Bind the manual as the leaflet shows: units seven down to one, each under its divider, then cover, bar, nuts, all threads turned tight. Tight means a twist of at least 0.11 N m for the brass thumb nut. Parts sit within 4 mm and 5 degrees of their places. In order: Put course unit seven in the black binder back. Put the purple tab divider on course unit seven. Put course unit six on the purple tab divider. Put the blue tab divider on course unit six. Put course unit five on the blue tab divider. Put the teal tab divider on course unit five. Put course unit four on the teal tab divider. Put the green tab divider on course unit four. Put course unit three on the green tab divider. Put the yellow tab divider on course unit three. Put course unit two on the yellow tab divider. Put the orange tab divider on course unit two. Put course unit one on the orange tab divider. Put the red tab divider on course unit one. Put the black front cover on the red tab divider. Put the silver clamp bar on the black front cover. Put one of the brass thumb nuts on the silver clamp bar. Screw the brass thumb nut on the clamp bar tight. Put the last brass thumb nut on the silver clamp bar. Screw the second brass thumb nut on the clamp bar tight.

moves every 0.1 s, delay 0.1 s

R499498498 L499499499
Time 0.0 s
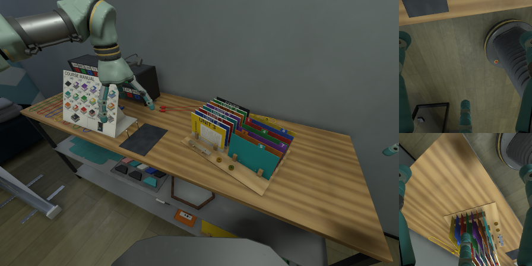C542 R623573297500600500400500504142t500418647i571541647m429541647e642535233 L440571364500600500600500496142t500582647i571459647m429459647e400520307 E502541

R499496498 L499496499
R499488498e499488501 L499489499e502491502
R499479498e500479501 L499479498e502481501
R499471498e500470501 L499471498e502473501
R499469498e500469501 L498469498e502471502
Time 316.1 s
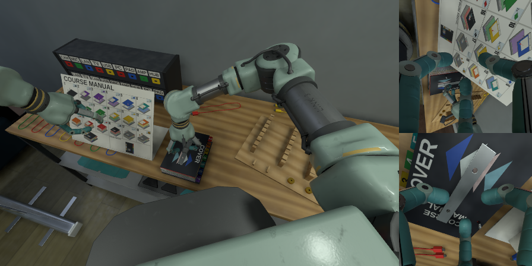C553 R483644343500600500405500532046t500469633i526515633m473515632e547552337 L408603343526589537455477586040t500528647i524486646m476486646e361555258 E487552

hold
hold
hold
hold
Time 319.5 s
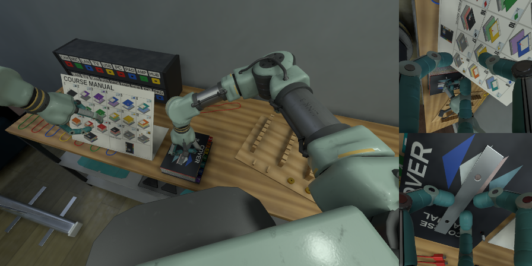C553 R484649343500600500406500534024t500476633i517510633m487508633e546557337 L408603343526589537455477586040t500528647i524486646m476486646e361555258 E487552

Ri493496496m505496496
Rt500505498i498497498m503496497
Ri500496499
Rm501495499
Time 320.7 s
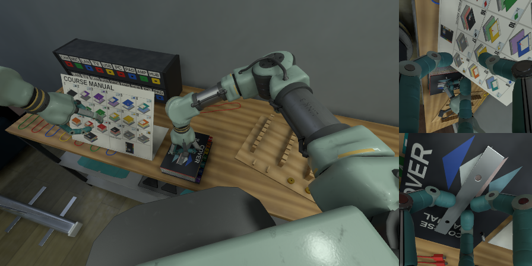C553 R484649343500600500406500534018t500477632i512509631m489509631e546556337 L408603343526589537455477586040t500528647i524486646m476486646e361555258 E487552

R501483499i497496498m503496497
R501477499
R498471498
R494470498500499500500
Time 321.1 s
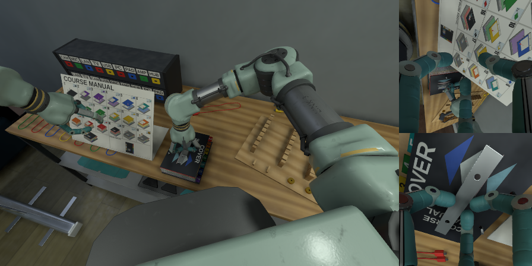C553 R484645342500600500406500534017t500477633i511508630m490508630e547553337 L408603343526589537455477586040t500528647i524486646m476486646e361555258 E487552

R485477495
R476488493500498500500
R472502492500498500500
R474511493500498500500
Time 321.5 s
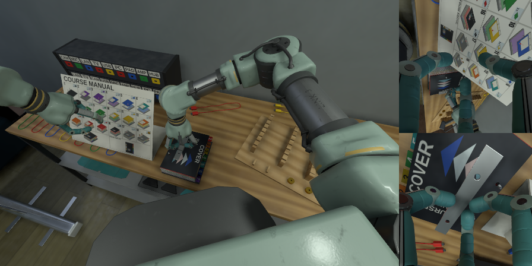C553 R480637341500600500406500533016t500477633i510508630m491508630e544548337 L408603343526589537455477586040t500528647i524486646m476486646e361555258 E487552

R482514495
R491512497
R498507499
hold
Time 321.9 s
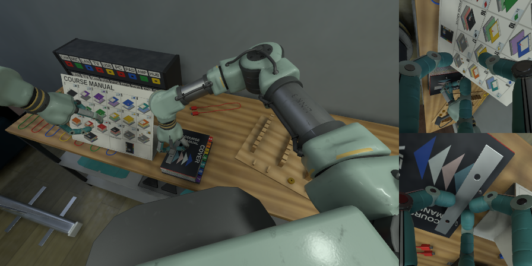C553 R473641340500600500405500531016t500477633i510508630m491508630e537552336 L408603343526589537455477586040t500528647i524486646m476486646e362555258 E487552

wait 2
R501499499
hold
R500499501500500499500
R498500506499499497500
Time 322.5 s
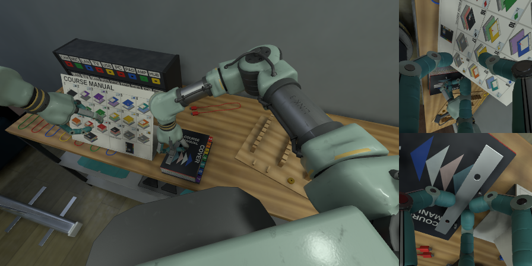C553 R473642340500600500405500531016t500477633i510508630m491508630e536553336 L408603343526589537455477586040t500528647i524486646m476486646e362555258 E487552

R495501511498499495500
R494501513498499493500
R493501514498499493500
R493501514498499493500
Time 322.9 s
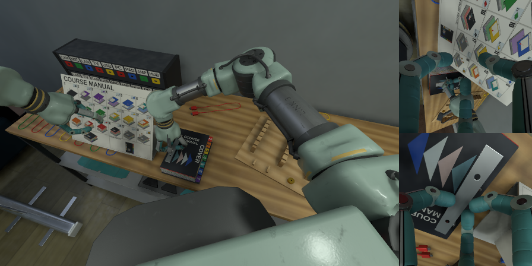C553 R471643343505600498405505531016t500477633i510508630m491508630e532554335 L408603343526589537455477586040t500528647i524486646m476486646e361555258 E487552

R494502512498499494500
R497504507
R499504503499500498500
R502504500
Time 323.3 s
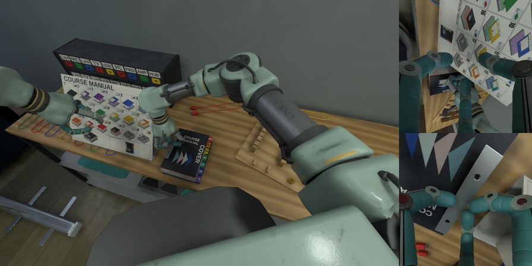C553 R469644347512599496405512529016t500477633i510508630m491508630e525556333 L408603343526589537455477586040t500528647i524486646m476486646e362555258 E487552

R502503500
hold
R501501500
R500501500
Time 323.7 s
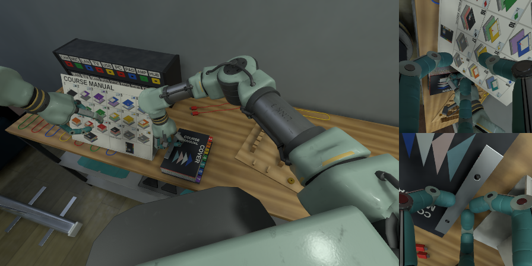C553 R469645347512599495405513530016t500477633i510508630m491508630e524557333 L408603343526589537455477586040t500528647i524486646m476486646e362555258 E487552

R499501499
R500500498
R501500497
R502500497
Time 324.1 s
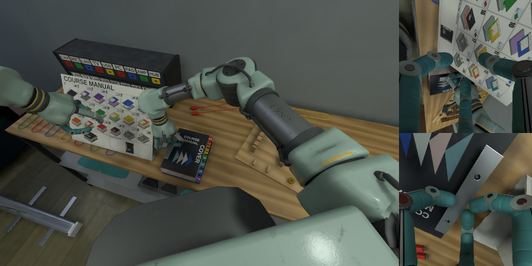C553 R469646348512599495405513530016t500477633i510508630m491508630e524558333 L408603343526589537455477586040t500528647i524486646m476486646e362555258 E487552

R503501498
R502502499
hold
hold
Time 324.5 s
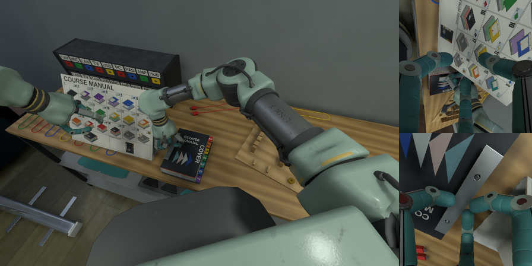C553 R469647347512599495405513530016t500477633i510508630m491508630e524558333 L408603343526589537455477586040t500528647i524486646m476486646e362555258 E487552

hold
hold
R501501500
R501504499
hold
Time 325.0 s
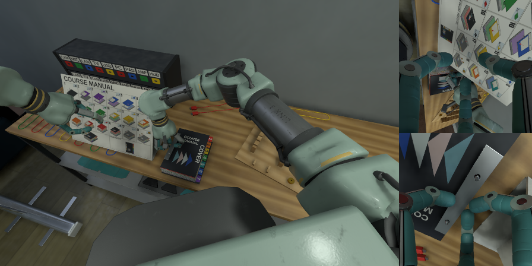C553 R469647347512599495405513530016t500477633i510508630m491508630e524559333 L408603343526589537455477586040t500528647i524486646m476486646e362555258 E487552

hold
hold
hold
Ri499497498
Rt500504498i503499500m497499500
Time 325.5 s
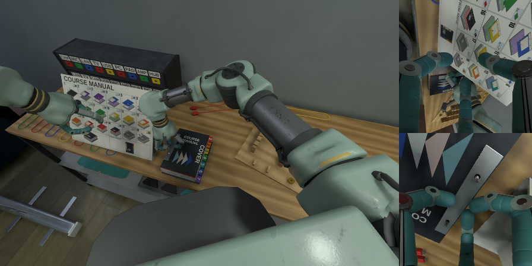C553 R469648347512599496405513530016t500477633i510508630m491508630e524560333 L408603343526589537455477586040t500528647i524486646m476486646e362555258 E487552

Rt500498500i509503502m490503502
Rt500495501i514505503m485505503
Rt500494501i513506502m486506503
Rt500496499i508504501m492504501
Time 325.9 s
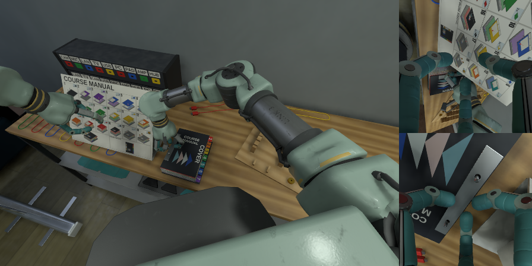C553 R469648347512599495405513530026t500476633i517510632m484510631e524560333 L408603343526589537455477586040t500528647i524486646m476486646e362555258 E487552

Rt500499499i503502500
hold
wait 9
R502495499
R502490499
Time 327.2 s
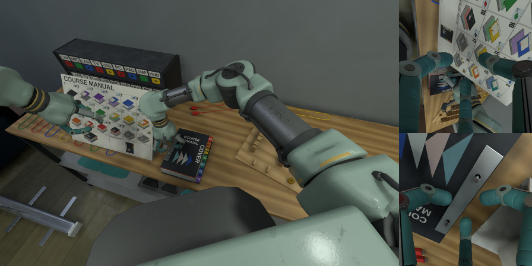C553 R469648347512599495405513530040t500472633i524514632m476514632e524560333 L408603343526589537455477586040t500528647i524486646m476486646e362555258 E487552

R501482500
R501475500
R501470499
R501469498
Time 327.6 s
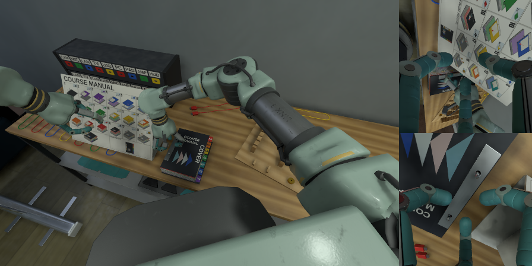C553 R469644347512599496405513530040t500472633i524514632m476514632e524557333 L408603343526589537455477586040t500528647i524486646m476486646e362555258 E487552

R501473499
R502480499
R502488499
hold
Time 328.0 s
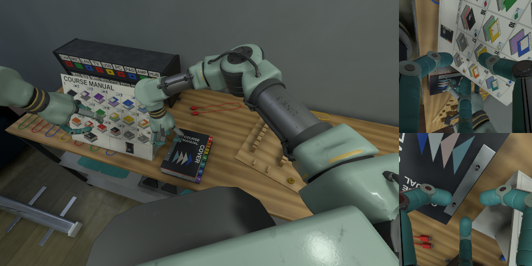C553 R469636347512599496405513530040t500472633i524514632m476514632e526551334 L408603343526589537455477586040t500528647i524486646m476486646e362555258 E487552

hold
hold
hold
R509499497498499502500
R518500494495498505500
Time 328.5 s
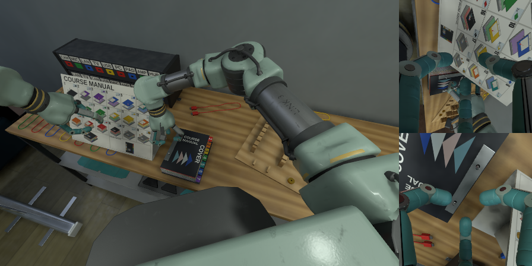C553 R469635347512599495405513530040t500472633i524514632m476514632e526550334 L408603343526589537455477586040t500528647i524486646m476486646e362555258 E487552

R535502490490497509500
R549503486487496513500e569512511
R562504482484495517500e589517507
R570505478484495519500e601522499
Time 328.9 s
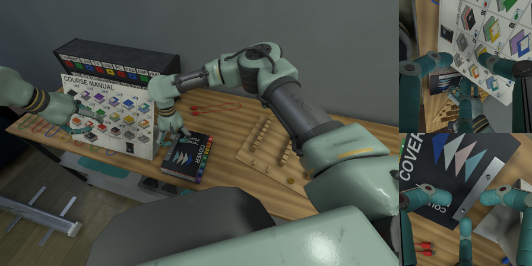C553 R477635345505599488404508526040t500472633i524514632m476514632e539551337 L409603343526589537455477586040t500528647i524486646m476486646e362555258 E487552

R574505476486495520500e603525490
R575506475490496520500e602525480
R575507475493497518500
R575506475496498516500
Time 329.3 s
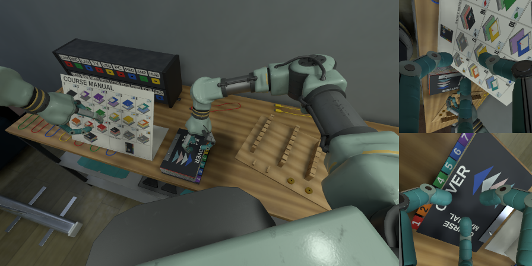C553 R498638337485595472403491521040t500472633i524514632m476514632e571558335 L408603343526589537455477586040t500528647i524486646m476486646e361555258 E487552

R575506475500499514500
R575506474503499512500
R575506474506498509500
R574506473508496506500
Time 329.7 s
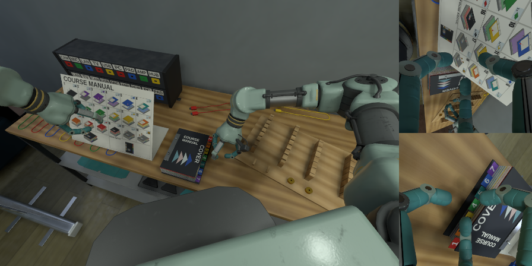C553 R521640330470591471405475519040t500472633i524514632m476514632e601563321 L408603343526589537455477586040t500528647i524486646m476486646e361555258 E487552

R573505474510494503500
R572505474512492500500
R572505474513490497500
R572505474514487495500
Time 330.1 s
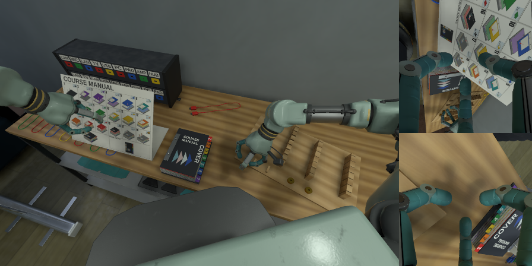C553 R544642322466592478406468511040t500472633i524514632m476514632e621562302 L408603343526589537455477586040t500528647i524486646m476486646e361555258 E487552

R571505474514484493500
R570505474514481491500
R568505475513477490500
R566505476512475489500
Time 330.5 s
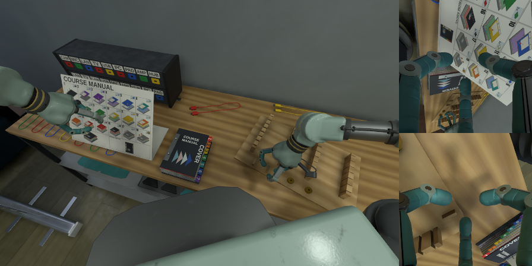C553 R567644314475596488404474491040t500472633i524514632m476514632e634557283 L408603343526589537455477586040t500528647i524486646m476486646e361555259 E487552

R563505477511472489500
R560505478509472489500
R554504480507472490500
R548503482506474490500
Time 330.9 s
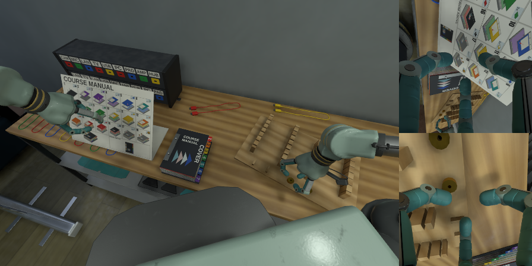C553 R588646307489599496409488461040t500472633i524514632m476514632e639552268 L408603344526589537455477586040t500528647i524486646m476486646e361555259 E487552

R538502486504478492500e505493476
R527501489503484494500
R515500493502490497500
hold
